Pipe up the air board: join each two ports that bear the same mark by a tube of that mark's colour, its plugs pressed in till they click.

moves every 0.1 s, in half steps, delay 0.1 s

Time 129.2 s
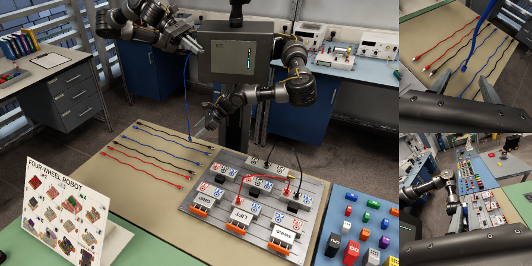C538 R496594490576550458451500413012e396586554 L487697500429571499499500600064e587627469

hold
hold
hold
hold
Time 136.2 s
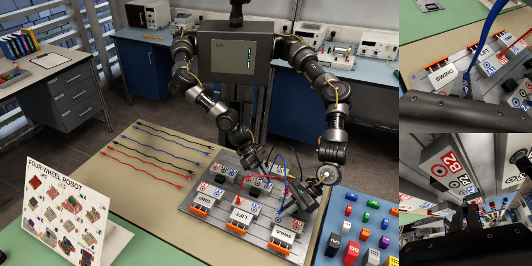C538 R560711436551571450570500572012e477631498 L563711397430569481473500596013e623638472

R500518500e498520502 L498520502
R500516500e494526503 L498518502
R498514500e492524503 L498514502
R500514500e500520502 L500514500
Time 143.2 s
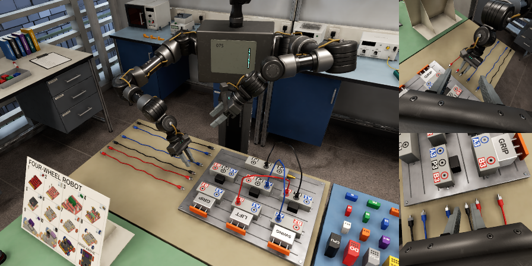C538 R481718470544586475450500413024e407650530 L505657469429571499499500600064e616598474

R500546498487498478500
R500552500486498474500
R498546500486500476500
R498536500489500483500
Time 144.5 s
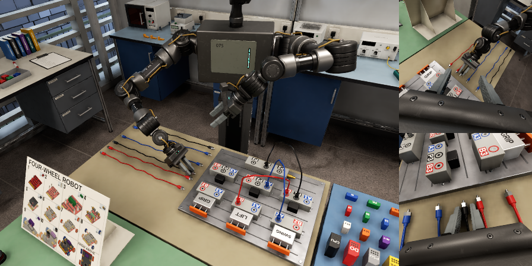C538 R480732470562570465451500413014e404665543 L505657469429571499499500600064e616598474

hold
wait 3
R500472500
R498440502
R492402503
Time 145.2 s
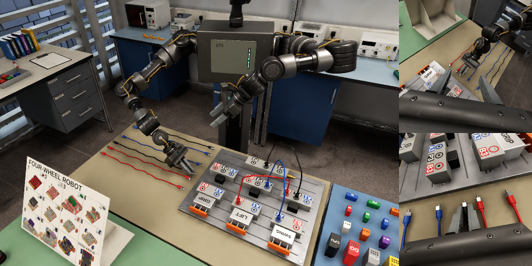C538 R481731470562570465451500413012e404665543 L505657469429571499499500600064e616598474

R485382508500500498500
R478362513497500494500e456428519
R468356519496500488500e452426531
R461354522494498485500
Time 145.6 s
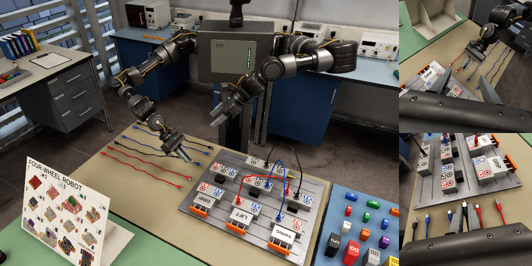C538 R478709471562569464450500413012e397654545 L505658469429571499499500600064e616598474

R455354525491498483500
R454354527489498481500
R454354527489500481500
R455352525491500483500
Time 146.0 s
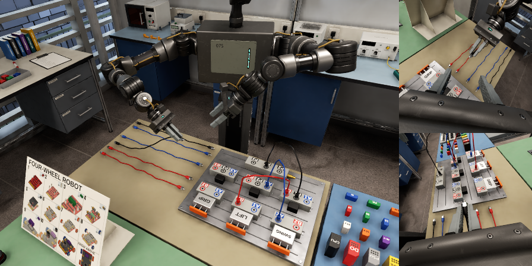C538 R470681476569561461451500413012e388642555 L505657469429571499499500600064e616598474

R459354522494500485500e475442548
R466352519494498489500
R474356514
R485366508
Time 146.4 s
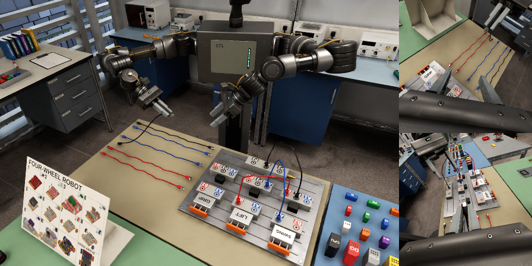C538 R462653481575551458451500413012e383631565 L505657469429571499499500600064e616598474

R492384503500500498500 L500502500
R500406500 L498506500
R500424500 L492512503
R504438499 L479526507
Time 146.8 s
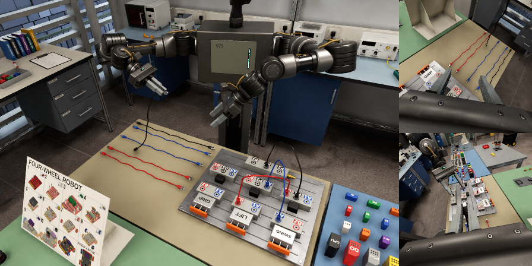C538 R459629482575550458451500413012e383622564 L505658469429571499499500600064e615598473

R507450495 L467540511
R517460489 L456556515
R526468484e516472471 L450564516
R537470480 L446570516
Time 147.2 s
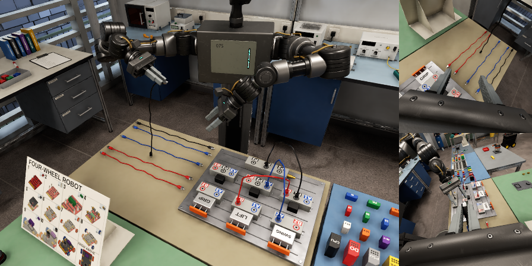C538 R461619481576550458451500413012e385617560 L499665471429571499499500600064e610603472

R545470477 L448570516
R550470472 L446570520
R556466469 L448568520e441544497
R562464466 L448568518
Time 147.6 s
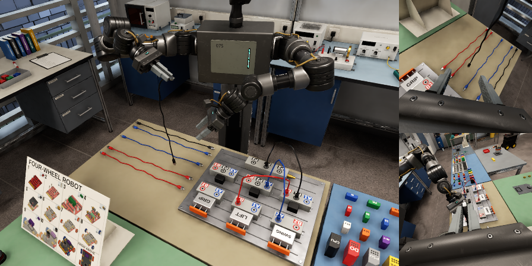C538 R469613476576550458451500413012e389612552 L489678474430571500499500600064e598612469

R564458466 L448566516
R556446469 L452560515
R543436477 L462552514
R525434488 L475534510
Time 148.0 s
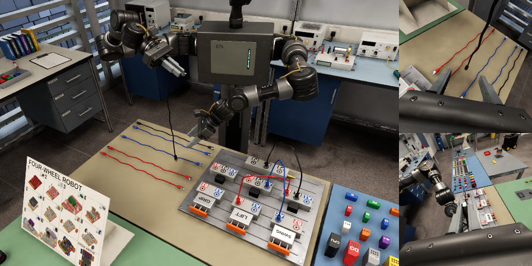C538 R480605470576550458451500413012e397606540 L478691477430571500499500600064e586621470

R510444499 L485518506
R502466502
hold
R500498500
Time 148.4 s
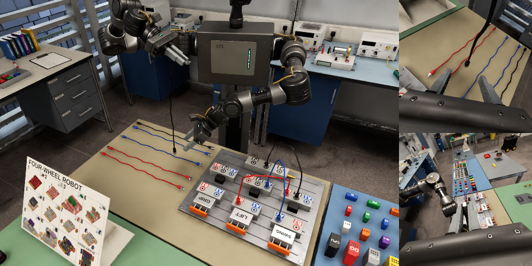C538 R484595468575550458451500413012e402598537 L475696479429571499499500600064e582626470

hold
hold
hold
hold
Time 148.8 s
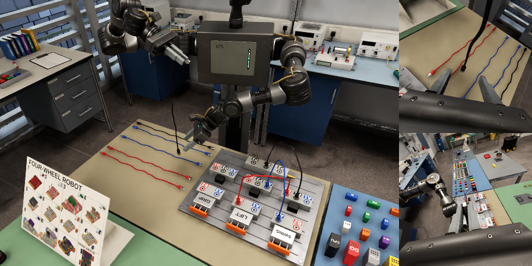C538 R484594468576550458451500413012e402598537 L475696479429571499499500600064e582626470

hold
L498504498500500500493
L493508497500500500486
L487514496
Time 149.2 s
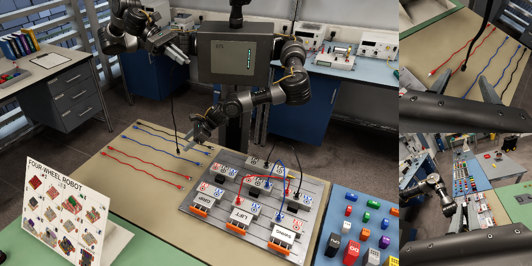C538 R484594468576550458451500413012e402598537 L475696479429571499499500600064e582626470

L483520492500500500484
L479524495
L477526495500500500493
L477524497
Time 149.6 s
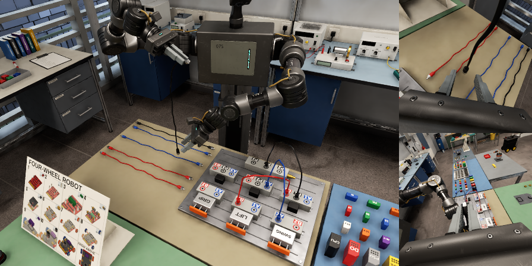C538 R484594468576550458451500413012e402598537 L472700478430571500499500600042e579629471

L478524499500500500493
L482520501
L486516500
L492508501
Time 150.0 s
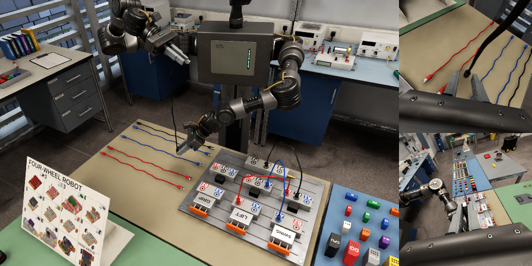C538 R484594468576550458451500413012e402598537 L467705477430571500499500600028e575632472

hold
hold
L500500500500500500496
hold
hold
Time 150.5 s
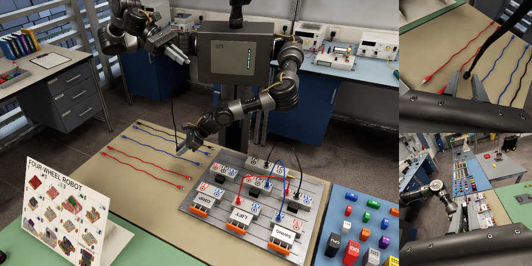C538 R484594468576550458451500413012e402598537 L466706477430571499499500600028e573633473

hold
L502500500500500500476
hold
hold
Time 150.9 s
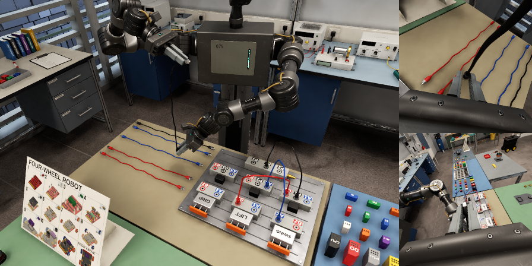C538 R483594468576550458451500413012e402598537 L466706477430571500499500600013e573633473

hold
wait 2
L500496502
R500500500496498503500 L500492502
R500500500491494507500 L506480501
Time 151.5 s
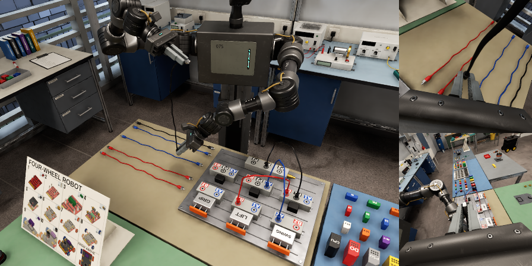C538 R483594468576550458451500413012e402598537 L466706477430571500499500600013e573633473

R500500502485488510500 L516468502
R503500504478480515500 L535454501
R504502501469474521500 L555444500
R506510501458466529500e504492497 L580434494e581442484
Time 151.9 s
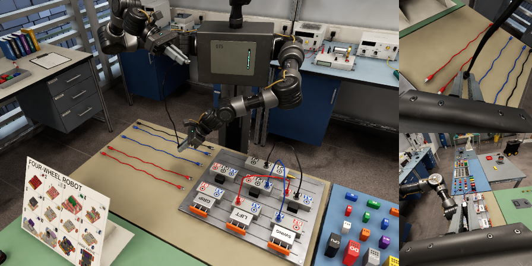C538 R483595468576551459458489410012e402597537 L469700478430571499499500600013e577629472

R510524499450460534500e500490502 L599426489e601436487
R525542490445454537500e505496493 L615422485e618436492
R541556480443450537500e515502480 L623424482e630440501
R568570466441446535500e534508456 L628426479e635442512
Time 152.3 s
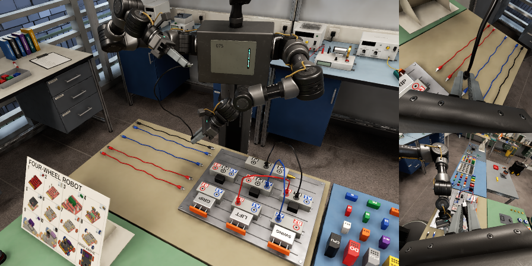C538 R485599468575554461487455412012e402595537 L487687476429571499499500600013e595618469

R590576454441446535500 L632430474500498500500e635448522
R609580447439446535500 L634434474500494500500e634454532
R620580448438446534500 L635436472502490498500e636456542
R622582451440444533500 L638442473502484498500e631462553
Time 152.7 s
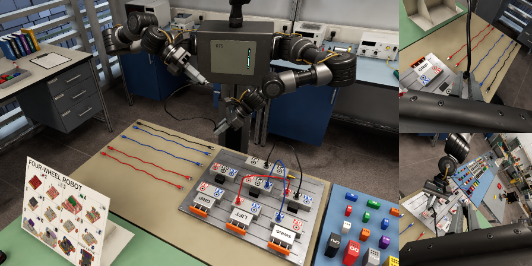C538 R501613460574558466530427439012e411597527 L512673471429571497497501600013e621608472

R622586453440444531500 L639450471502476498500e631470563
R619594456440442531500 L643462470499470496500
R613600459442442529500 L645476470499468496500
R604608462442442529500 L645498470500466498500
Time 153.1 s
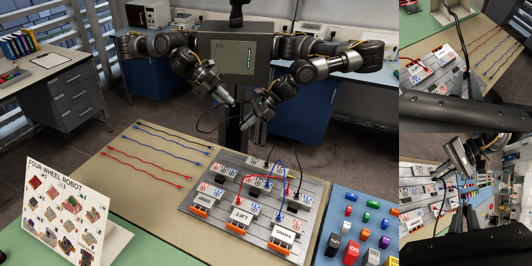C538 R524630450573562471562422488012e429599513 L538663465431572488483500599013e647602484

R594620468441442527500 L639524471500464500500e607534579
R581630474441440527500 L624562475500464500500e587548570
R566638480443438525500 L602592481500466500500
R546648485443438525500 L577620488498466502500
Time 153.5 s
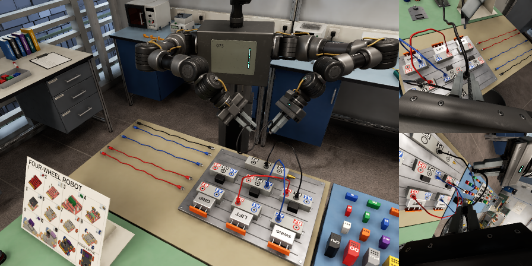C538 R543653444571566475569441542012e447605504 L565667460436572472461500592013e667608498

R531654489445440522500 L552630494496466503500
R518654495448444520500 L530632500497466505500
R510650499454448517500 L516624500497468505500e499566494
R502638500464456514500 L508606501499472504500e490560489
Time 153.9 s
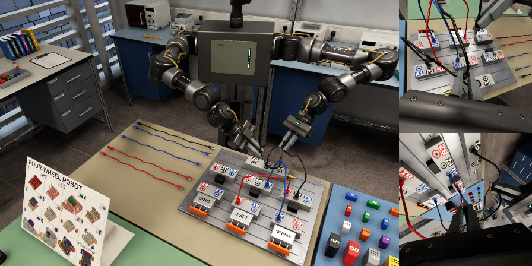C538 R551682441570569480549475583012e458618499 L577691458443570458441501581013e674623504

R500618500471466510500 L502584502498478502500e486554488
R498590500479478507500 L500558502498486502500e491542493
R498562502487486506500 L498536500
R498536502494492503500 L498518500498498502500
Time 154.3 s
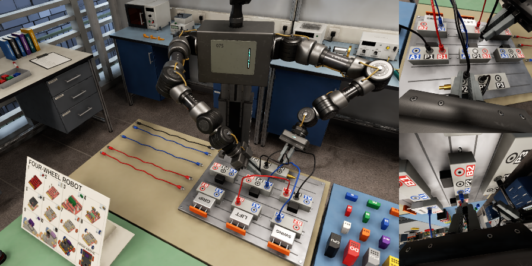C538 R551706441569570482528497596012e465630499 L578709458449569449429500571013e672633502

R498518500 L498508500
R498506500498500500500
hold
hold
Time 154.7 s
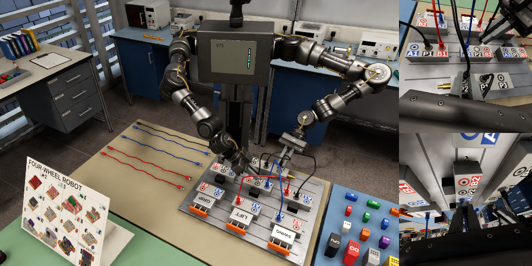C538 R551711442569571483525500597012e466633499 L578711458449568448428500570013e672635502

R500500500
R500500500
hold
hold
